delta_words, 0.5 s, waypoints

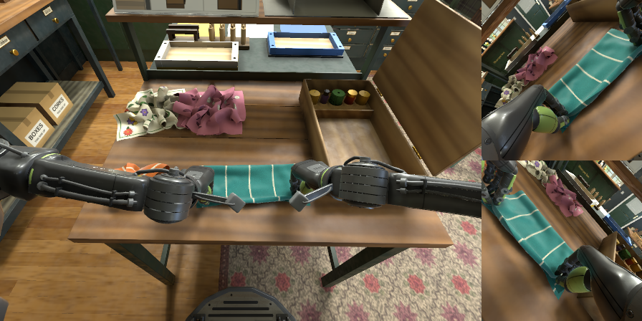R 152 501 284, 0 100 1, -34 0 94, 0, tips 13 42 125, 21 53 126, 3 53 126, -12 47 120, -29 52 110. L -80 502 270, -1 100 1, -13 1 -99, 0, tips 16 -40 125, 19 -54 126, 6 -50 126, -13 -50 122, -28 -52 110. Base. Head 0 52. Camera 521, 1 79 61, 100 -1 0

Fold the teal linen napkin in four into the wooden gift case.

R right 1 tipaway 0 open 29t502482500i500516499m501516499r500521501l500518500 L up 1 tipaway 0 open 29t499516500i501484499m498482499r501482500l501481499 B500500500
